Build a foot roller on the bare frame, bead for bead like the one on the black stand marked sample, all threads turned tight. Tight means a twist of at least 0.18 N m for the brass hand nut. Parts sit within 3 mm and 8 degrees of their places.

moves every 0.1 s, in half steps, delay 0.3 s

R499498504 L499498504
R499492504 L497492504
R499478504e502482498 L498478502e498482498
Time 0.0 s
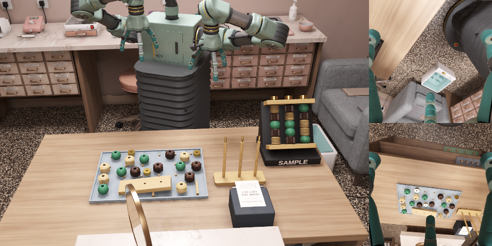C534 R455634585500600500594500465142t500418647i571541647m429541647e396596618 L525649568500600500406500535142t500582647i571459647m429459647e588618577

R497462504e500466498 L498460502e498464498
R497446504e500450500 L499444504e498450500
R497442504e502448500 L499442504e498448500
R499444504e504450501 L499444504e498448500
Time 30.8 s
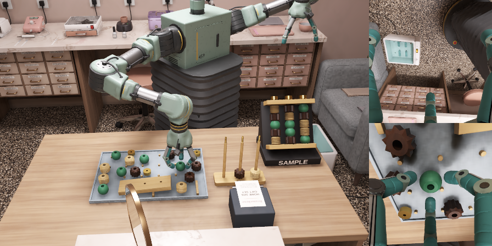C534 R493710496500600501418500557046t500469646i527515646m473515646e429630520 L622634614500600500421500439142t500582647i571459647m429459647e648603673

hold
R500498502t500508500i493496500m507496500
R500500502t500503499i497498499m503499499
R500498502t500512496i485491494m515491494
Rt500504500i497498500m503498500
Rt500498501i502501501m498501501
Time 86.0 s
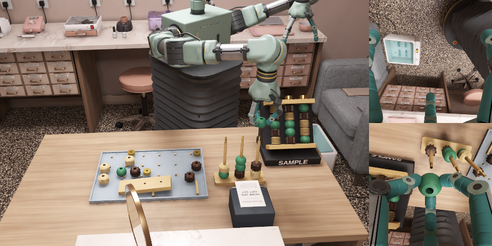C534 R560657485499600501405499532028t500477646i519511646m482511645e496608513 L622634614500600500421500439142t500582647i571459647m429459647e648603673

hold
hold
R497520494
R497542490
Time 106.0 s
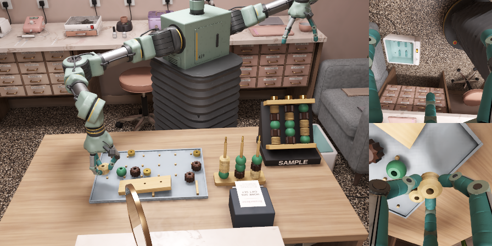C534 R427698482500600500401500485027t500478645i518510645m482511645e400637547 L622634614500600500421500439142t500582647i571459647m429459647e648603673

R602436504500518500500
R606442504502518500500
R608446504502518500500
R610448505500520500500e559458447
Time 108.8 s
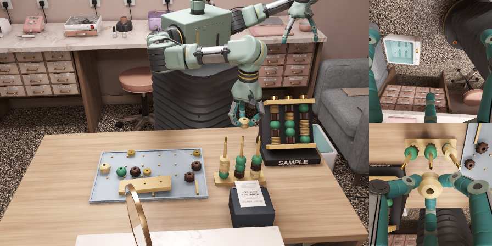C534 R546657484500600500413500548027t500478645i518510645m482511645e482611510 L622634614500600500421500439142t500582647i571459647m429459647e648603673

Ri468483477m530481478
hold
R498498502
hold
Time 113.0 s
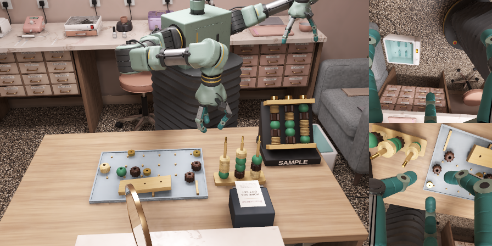C534 R517660481500600500402500521045t500469646i527515646m473515646e454613512 L622634614500600500421500439142t500582647i571459647m429459647e648603673

R458608500500482500500
R468602500500484500500
R478588501500488500500
R488554502
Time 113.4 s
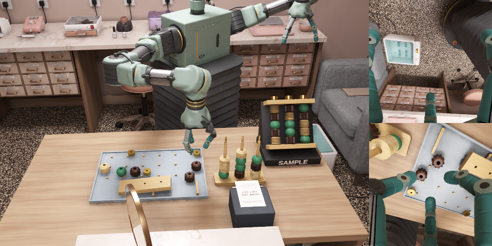C534 R506680481500600500400500507045t500469646i527515646m473515646e443624514 L622634614500600500421500439142t500582647i571459647m429459647e648603673

hold
R500500502498498500500
hold
hold
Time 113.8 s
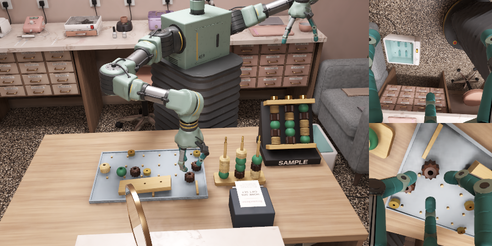C534 R501698481500600500400500499045t500469646i527515646m473515646e439631515 L622634614500600500421500439142t500582647i571459647m429459647e648603673

R500514502
R500532502
R499544504
R500544502
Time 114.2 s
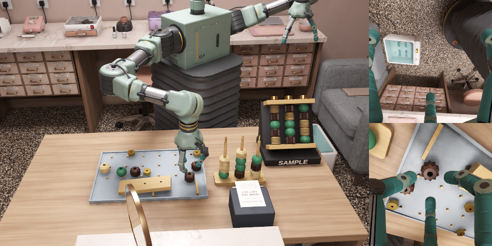C534 R501698481500600500400500498045t500469646i527515646m473515646e439631515 L622634614500600500421500439142t500582647i571459647m429459647e648603673

R500542502
R500536502
R500522502
R500506502500500500500
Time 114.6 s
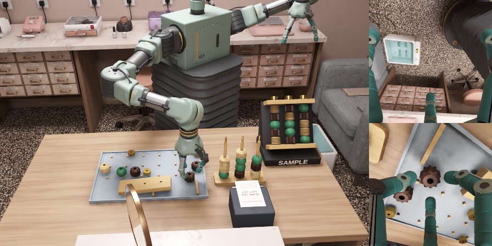C534 R501706481500600500400500498045t500469646i527515646m473515646e440635515 L622634614500600500421500439142t500582647i571459647m429459647e648603673

hold
hold
hold
hold
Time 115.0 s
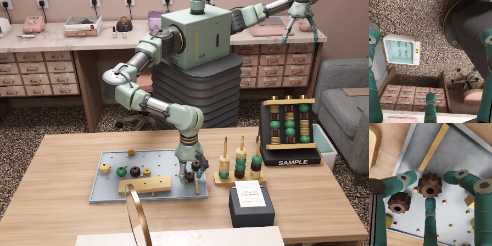C534 R501711481500600500400500498045t500469646i527515646m473515646e441637515 L622634614500600500421500439142t500582647i571459647m429459647e648603673

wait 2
R499498504t500508500i494496500m504498500
Rt500510500i492495500
R500498502t500505500i496498500m504498500
Rt500504500i496498500m504498500
Rt500501500i500500501m501499500
Rt500511496i487492494m513492494
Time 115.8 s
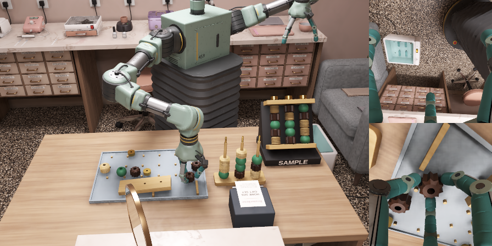C534 R501711481500600500400500498034t500477647i521512646m476514647e441637515 L622634614500600500421500439142t500582647i571459647m429459647e648603673

R500494502t500520490i475485485m525485486
R500486502t500523487i471484481m528484482
R500458502t500520489i475486484m525486485
R500430502500502500500t500519491i476487486m524486487
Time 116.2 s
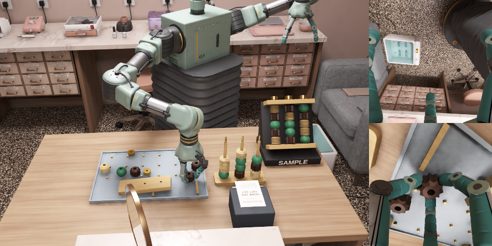C534 R501711481500600500400500498030t500479646i520511646m479512646e441637515 L622634614500600500421500439142t500582647i571459647m429459647e648603673

R504402503500504500500m523486487
R508388503500508500500t500518491
R516380504500510500500
R524380505500510500500i477487486
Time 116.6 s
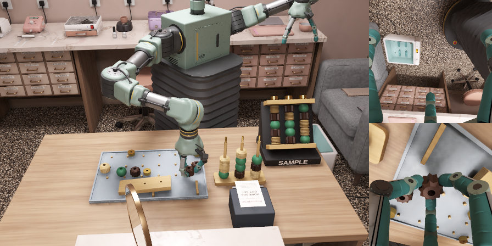C534 R501702481500600500400500498028t500480646i519511646m479513646e440634515 L622634614500600500421500439142t500582647i571459647m429459647e648603673

R538384505500512500500t500517491
R550390505500514500500
R568402505500514502500
R580414507500514502500
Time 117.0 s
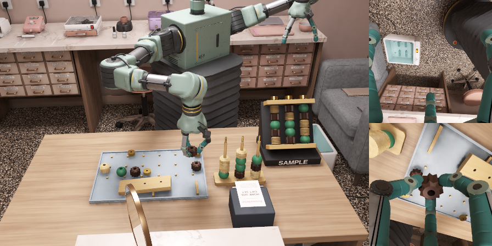C534 R505680481500600500400500505028t500480646i519511646m479512646e441625514 L622634614500600500421500439142t500582647i571459647m429459647e648603673

R594430506502514500500t500519491i476486485m524486486
R604444508500514500500
R612462509500514500500
R614476507500514500500
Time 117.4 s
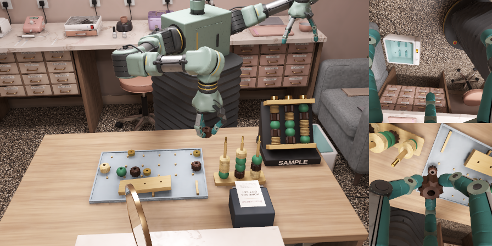C534 R518663482500600500401500514028t500479646i519511646m479512646e453616512 L622634614500600500421500439142t500582647i571459647m429459647e648603673

R616490507500512500500
R614498507498512500500
R604504508498508500500
R584504507498506498500t500516492i478488487m521488488
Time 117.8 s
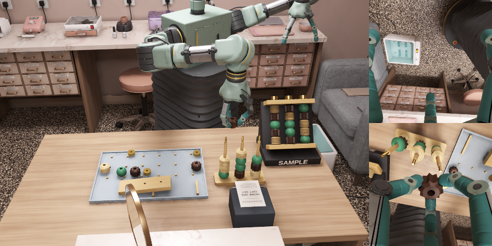C534 R539656483499600501403499523028t500479646i519511646m479512646e473610510 L622634614500600500421500439142t500582647i571459647m429459647e648603673

R550504505t500512495i483491491m517490492
hold
Rt500513494
hold
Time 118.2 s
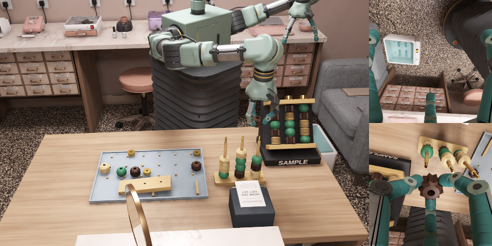C534 R559657484499600500404499528029t500479646i519511646m479512646e493609512 L622634614500600500421500439142t500582647i571459647m429459647e648603673

hold
R498498502500502500500
R498502500
R499520494
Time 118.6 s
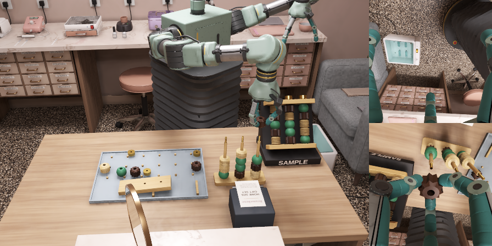C534 R560657484500600500404500528029t500479646i519511646m479512646e496610513 L622634614500600500421500439142t500582647i571459647m429459647e648603673

R500542486
R500552488
R499550496
R498544502
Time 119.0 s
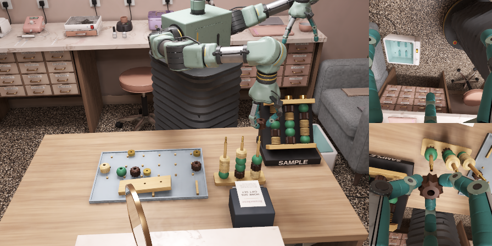C534 R560660483500600500404500529029t500479646i519511646m479512646e496610513 L622634614500600500421500439142t500582647i571459647m429459647e648603673

R496546501
R498554502
R498564502
R498570502
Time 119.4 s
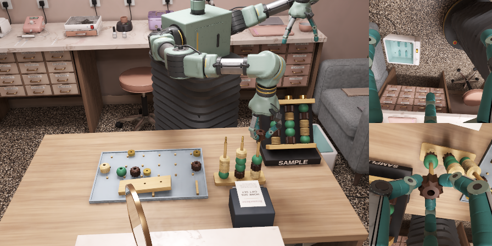C534 R560670482500600500404500529029t500479646i519511646m479512646e496616511 L622634614500600500421500439142t500582647i571459647m429459647e648603673

R498566502
R498544502
hold
hold
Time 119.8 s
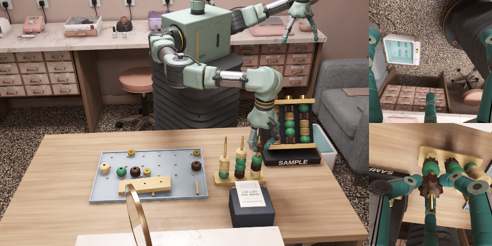C534 R560682482500600500404500529029t500479646i519511646m479512646e495624510 L622634614500600500421500439142t500582647i571459647m429459647e648603673

hold
hold
hold
R496498501
hold
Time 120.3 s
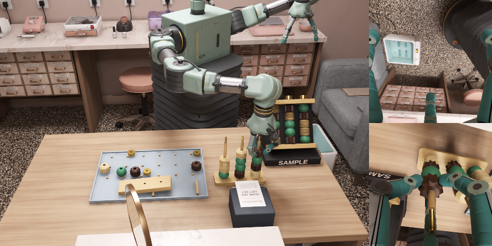C534 R560686482500600500404500529029t500479646i519511646m479512646e495627510 L622634614500600500421500439142t500582647i571459647m429459647e648603673

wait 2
R498496502t500510496i487493494m513493494
R498494502t500503499i495498498m505498498
R498492502t500499500i501500500m499500500
R498492502t500498500i502501500m498501500
R498490502t500497500i502501500m498501500
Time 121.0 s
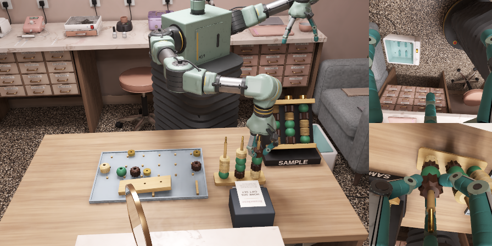C534 R560686482500600500404500529029t500479646i519511646m479512646e495627510 L622634614500600500421500439142t500582647i571459647m429459647e648603673

R498482502t500496500i503502500m497502500
R498456502t500494500i505503500m496503500
R498426502t500495500m498501500
R498396502500502500500
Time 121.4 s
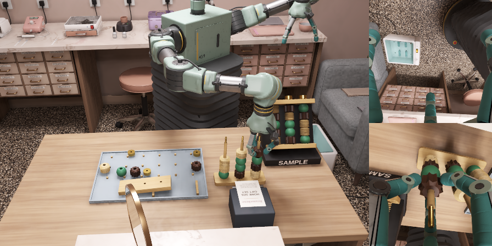C534 R560685482500600500404500529035t500476646i522512646m476514646e495627510 L622634614500600500421500439142t500582647i571459647m429459647e648603673

R496380503500504500500t500498500
R492372503500508500500
R485372506502514500500
R470378510500520500500
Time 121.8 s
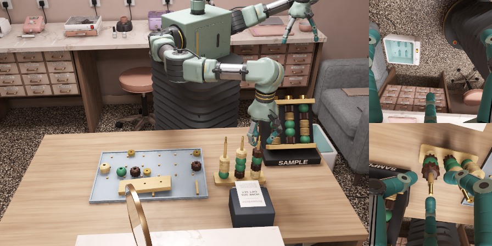C534 R560671482500600500405500530044t500470646i526515646m474515646e495619511 L622634614500600500421500439142t500582647i571459647m429459647e648603673

R450392515500524500500
R422428522500524500500e436470498
R402468527500526500500e407496488
R393518528500528500500
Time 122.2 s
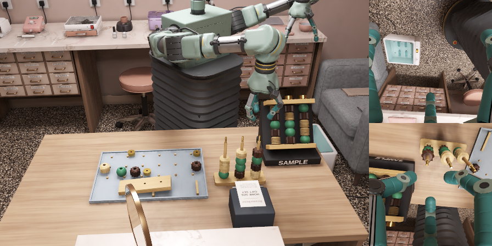C534 R557647483500600500408500539045t500469646i526515646m474515646e495604514 L622634614500600500421500439142t500582647i571459647m429459647e648603673

R395552528502528500500
R404578526502528500500
R414588525502528500500
R424596524502530500500
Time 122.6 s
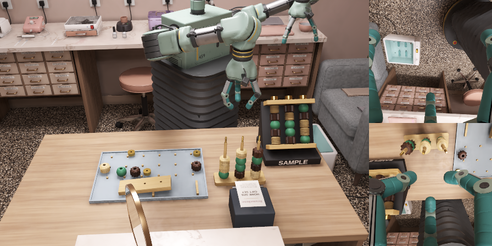C534 R539643488500600499416501555045t500469646i526515646m474515646e478601513 L622634614500600500421500439142t500582647i571459647m429459647e648603673

R431600521502530500500
R435604520500528500500
R441608518500526500500
R447612517500524500500
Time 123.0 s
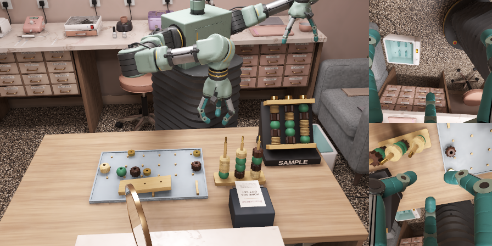C534 R523661492500600500428500570045t500469646i526515646m474515646e458614511 L622634614500600500421500439142t500582647i571459647m429459647e648603673

R454612514500522500500
R464606511500518500500
R475592509500514500500
R485558506500508500500
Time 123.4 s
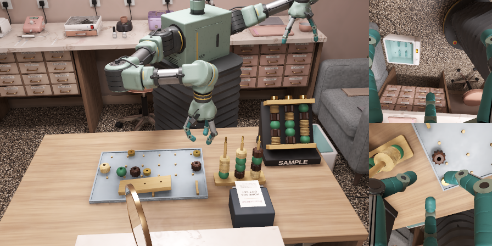C534 R512682495500600500441500581045t500469646i526515646m474515646e445627513 L622634614500600500421500439142t500582647i571459647m429459647e648603673

R494522503500504500500
hold
R500496502
hold
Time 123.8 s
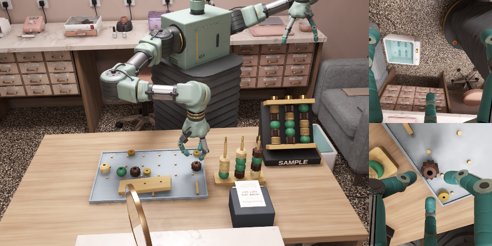C534 R508698496500600500448500586045t500469646i526515646m474515646e440636515 L622634614500600500421500439142t500582647i571459647m429459647e648603673

hold
hold
R502498502
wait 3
R498514502
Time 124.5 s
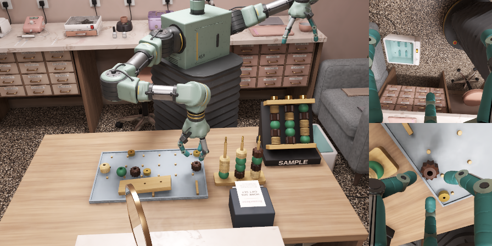C534 R508698496500600500449500586045t500469646i526515646m474515646e440636515 L622634614500600500421500439142t500582647i571459647m429459647e648603673

R498532502
R498546502
R500546502
R500544502
R500536502
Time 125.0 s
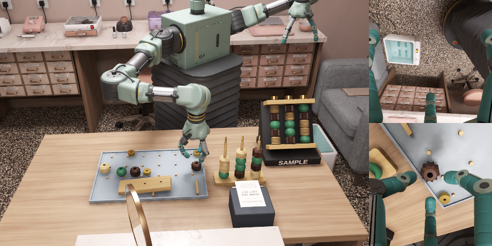C534 R508701496500600500449500586045t500469646i526515646m474515646e440638515 L622634614500600500421500439142t500582647i571459647m429459647e648603673

R500522502
hold
hold
hold
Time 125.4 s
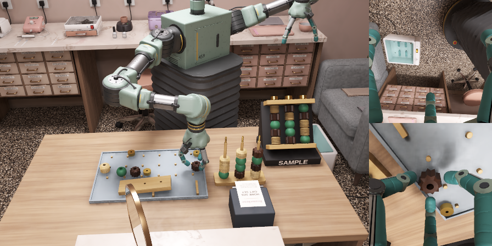C534 R508710496500600500449500586045t500469646i526515646m474515646e440642515 L622634614500600500421500439142t500582647i571459647m429459647e648603673

R498498502t500508500i493496500m507496500
R498500502t500503499i496498499m504498499
Rt500512495i484491493m516491493
R500496502t500504500i497498500m504498500
R500496502t500499501i501500501m499501501
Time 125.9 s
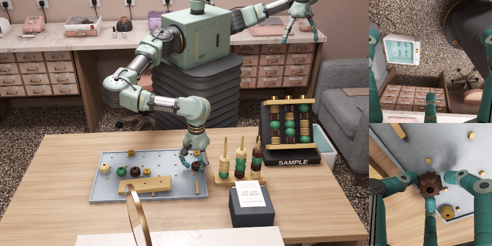C534 R508711496500600500449500586042t500471646i525515646m475514646e441642515 L622634614500600500421500439142t500582647i571459647m429459647e648603673

Rt500510496i486492494m513492494
R500494502t500522489i472484482m527484482
R500486502t500527485i467481476m532481476
R500458502
